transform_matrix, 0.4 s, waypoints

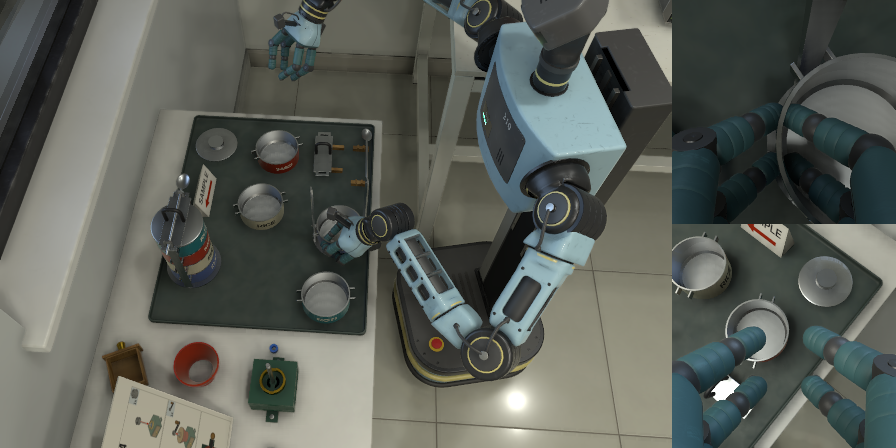R 515 -290 237, 51 27 -82, 47 -88 0, 22, tips 19 -19 131, 19 20 131, -19 20 131, -19 -20 131. L 457 66 40, 49 -28 -82, -50 -86 -1, 0, tips 18 6 130, 19 -6 130, -19 -7 131, -19 6 130. Base. Camera 548 710 1260, -8 -50 -87, -99 15 0
right matrix: 0.721 0.474 0.505 0.515 0.390 -0.881 0.269 -0.290 0.572 0.002 -0.820 0.237; gripper: 0.022; thumb: 0.019 -0.019 0.131; index: 0.019 0.020 0.131; middle: -0.019 0.020 0.131; ring: -0.019 -0.020 0.131
left matrix: 0.710 -0.503 0.493 0.457 -0.420 -0.864 -0.277 0.066 0.565 -0.011 -0.825 0.040; gripper: 0.000; thumb: 0.018 0.006 0.130; index: 0.019 -0.006 0.130; middle: -0.019 -0.007 0.131; ring: -0.019 0.006 0.130
base: 0.000 0.000 0.000

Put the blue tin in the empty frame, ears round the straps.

right matrix: 0.721 0.474 0.505 0.515 0.390 -0.881 0.269 -0.290 0.572 0.003 -0.820 0.237; index: 0.019 0.019 0.131; middle: -0.019 0.019 0.131; ring: -0.019 -0.019 0.131
left matrix: 0.711 -0.503 0.492 0.457 -0.419 -0.864 -0.278 0.066 0.565 -0.009 -0.825 0.040; gripper: 0.003; thumb: 0.018 0.010 0.130; index: 0.019 -0.011 0.131; middle: -0.019 -0.012 0.131; ring: -0.019 0.011 0.131
